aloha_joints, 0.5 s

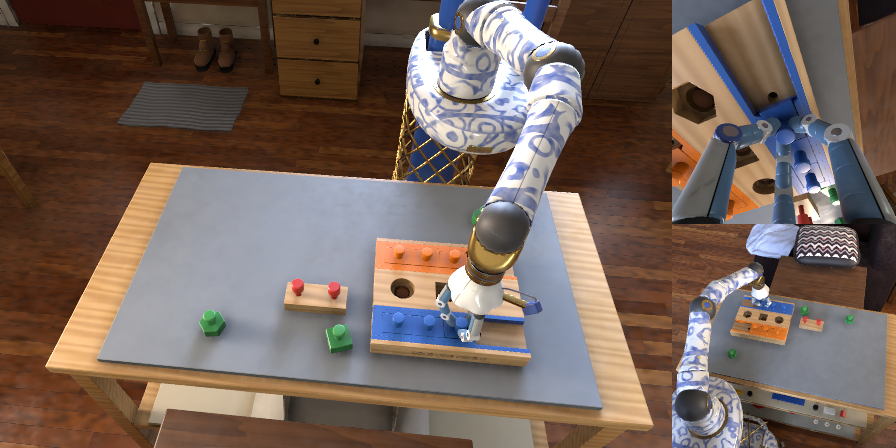R joints -19 74 -55 54 55 69 28, 698 -34 66, 7 -4 -100, 61 -79 7, 12, tips 0 -13 145, 13 7 145, -12 6 145. Torso joints 537. Base. Camera 1153 -220 843, -65 -6 -76, -10 99 1
[-0.328, 1.294, -0.954, 0.935, 0.955, 1.206, 0.488, 0.08, 0.000, -0.013, 0.145, 0.013, 0.007, 0.145, -0.012, 0.006, 0.145, 0.537, 0.000, 0.000, 0.000]

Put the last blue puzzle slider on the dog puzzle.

[-0.328, 1.291, -0.955, 0.937, 0.952, 1.205, 0.486, 0.13, 0.000, -0.017, 0.144, 0.016, 0.009, 0.145, -0.015, 0.008, 0.145, 0.537, 0.000, 0.000, 0.000]
